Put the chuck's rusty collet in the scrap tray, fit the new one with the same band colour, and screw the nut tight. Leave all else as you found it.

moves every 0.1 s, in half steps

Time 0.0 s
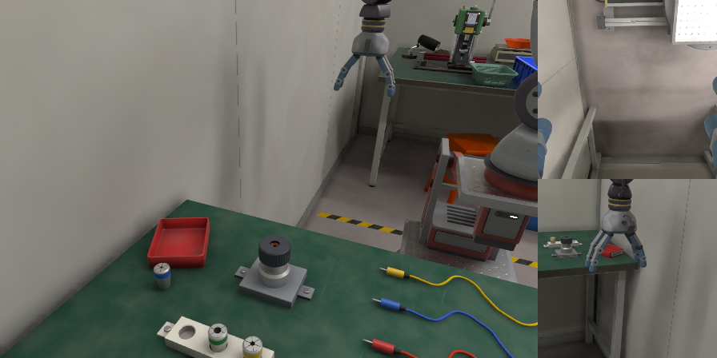C528 R569568511500600500592500462126t518426647i518574647m482574647r482426647e623450456

hold
B500495500
B500482500
B500466500
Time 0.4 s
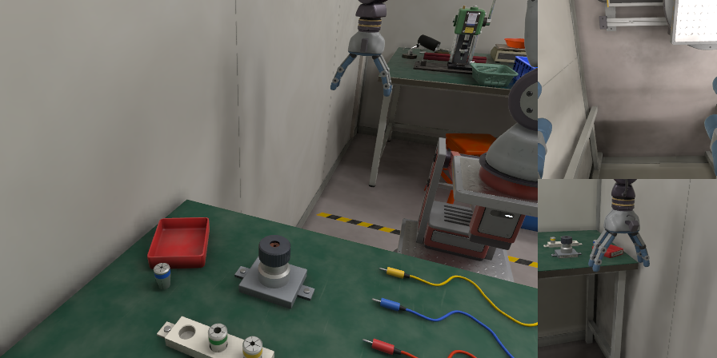C528 R567568512500600501592501462126t518426647i518574647m482574647r482426647e620450457

B499453500
B499448500
B500452501
B500463501
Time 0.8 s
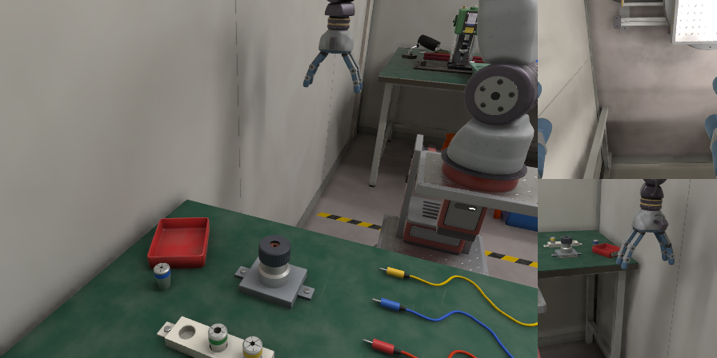C528 R546568521500600500592500462126t518426647i518574647m482574647r482426647e601450465

B500480500
hold
hold
hold
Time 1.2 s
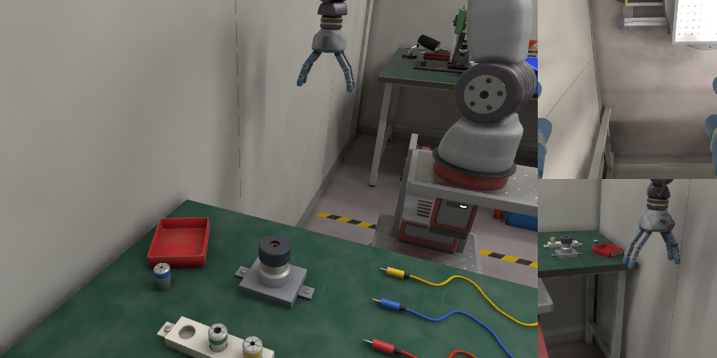C528 R543568522500600500592500462126t518426647i518574647m482574647r482426647e597450467

hold
hold
R499500496500498500500
R495500477500490500500t500504500i500496500m500496500r500504500
R488502452500480500500t500507500i500493500m500493500r500507500
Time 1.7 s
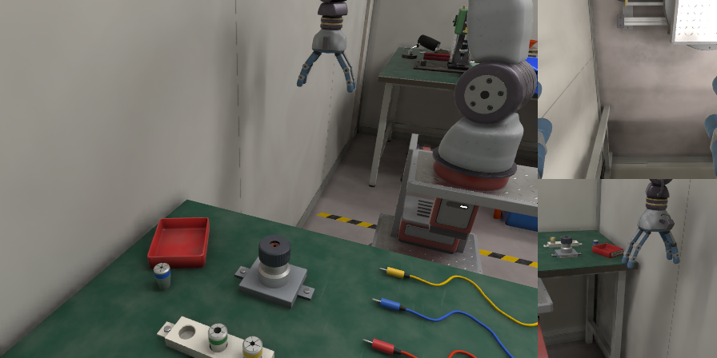C528 R543568520500600500593500465126t518427647i518573647m482573647r482427647e597449466

R480504425500468500500t500510500i500491500m500491500r500509500
R475504404498458500500t500510500i500490500m500490500r500510500
R474502395498454500500t500508500i500490500m500490500r500510500
R474504393498454500500t500506500i500489500m500489500r500511500
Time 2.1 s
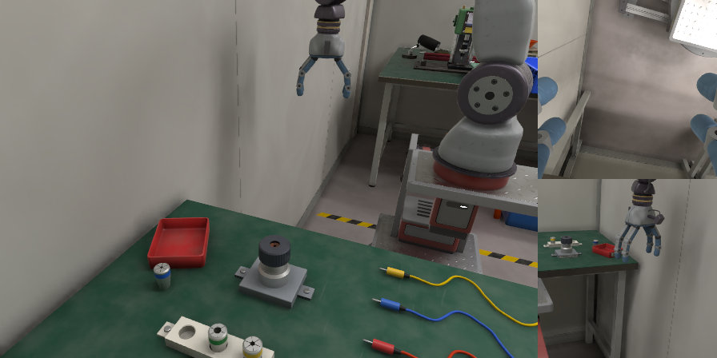C528 R538569502500600500600500491104t518440647i518560647m482560647r482440647e599448458

R472504393500454500500t500505500i500489500m500489500r500511500
R472504393500454500500t500506500i500489500m500489500r500511500
R472504393498454502500t500507500i500489500m500489500r500511500
R474504393498452500500t500508500i500489500m500489500r500511500
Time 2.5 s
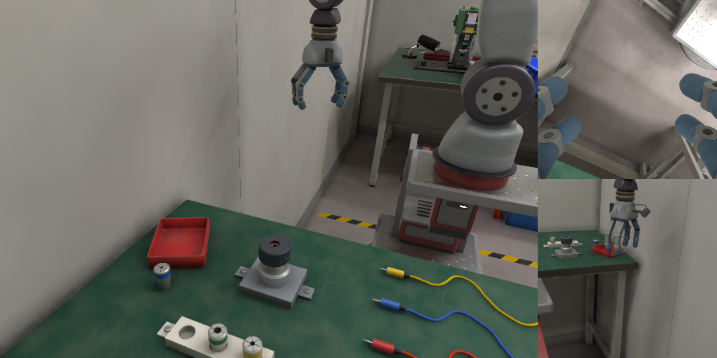C528 R533570482500600501598499521086t518446647i518548647m482548647r482452647e600447451

R474504393498452500500t500508500i500489500m500489500r500511500
R472504393498454500500t500508500i500496500m500496500r500504500
R472504393498454502500t500508500i500495500m500495500r500505500
R472504393498454500500t500508500
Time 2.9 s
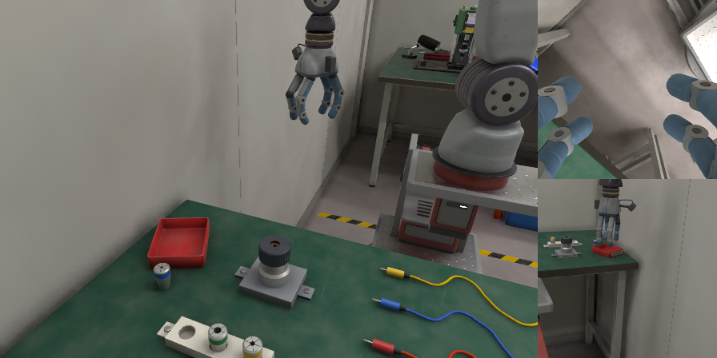C528 R526571456500600501583499556064t518458647i518538647m482538647r482462647e598447446

R472504395498454500500t500503500i500493499m500493499r500507499
R470504395498454500500t500515497i500476494m500476494r500524494
R472504393498454502500t500502500i500501500m500501500r500499500
R472504393498454500500t500499500i500507501m500507501r500493501
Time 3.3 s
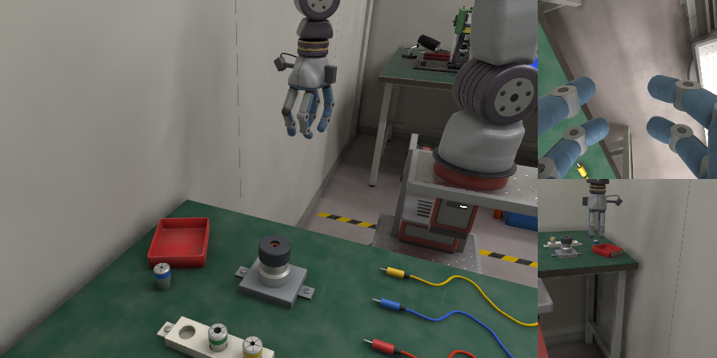C528 R521571437500600501563499578039t518469646i518523644m482523644r482477644e593448441

R472502395498454500500t500495501
R472504393498454500500t500499500
R472504393498454500500
R470504393498454500500
